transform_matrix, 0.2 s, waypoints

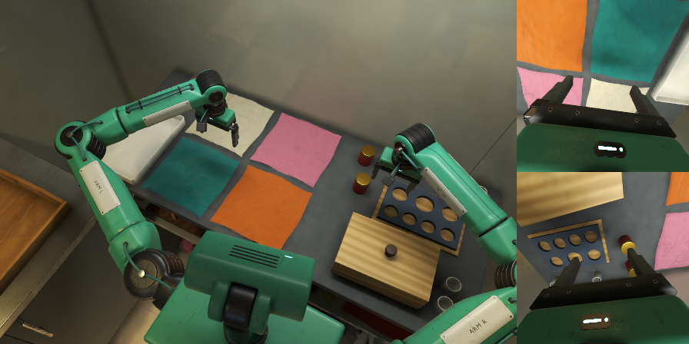R 630 -147 193, 8 0 -100, 0 100 0, 91. L 544 385 186, 0 0 -100, 0 100 0, 110. Base. Camera -57 -93 1132, 48 27 -84, 48 -88 -1
right matrix: -0.997 0.001 0.081 0.630 0.001 1.000 0.001 -0.147 -0.081 0.001 -0.997 0.193; gripper: 0.091
left matrix: -1.000 0.000 -0.002 0.544 0.000 1.000 -0.001 0.385 0.002 -0.001 -1.000 0.186; gripper: 0.110
base: 0.000 0.000 0.000

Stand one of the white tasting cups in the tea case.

right matrix: -0.991 0.001 0.132 0.668 0.001 1.000 -0.002 -0.161 -0.132 -0.002 -0.991 0.183; gripper: 0.085
left matrix: -1.000 0.000 -0.001 0.544 0.000 1.000 -0.001 0.385 0.001 -0.001 -1.000 0.186
